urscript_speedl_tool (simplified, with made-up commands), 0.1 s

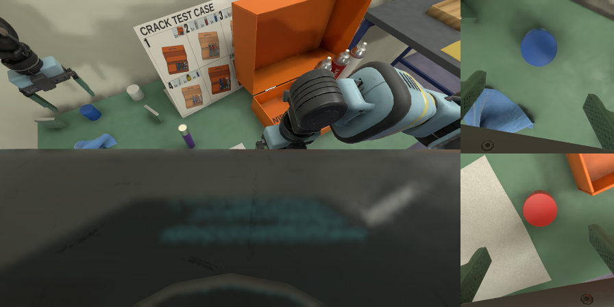R 132 398 180, -2 100 2, 97 1 26, 110. L -541 406 381, -1 100 -1, 81 1 59, 110. Base. Head 0 66. Camera 521, 0 91 41, 100 0 0

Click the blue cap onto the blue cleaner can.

right: speedl(in_tool([-0.001, -0.001, 0.010, 0.00, 0.00, 0.00]), a=5)
right: rq_move(14)
left: speedl(in_tool([0.005, -0.005, 0.007, 0.00, 0.00, 0.00]), a=5)
left: rq_move(14)
set_base([0.000, 0.000, 0.00])
set_head([0.00, 0.00])
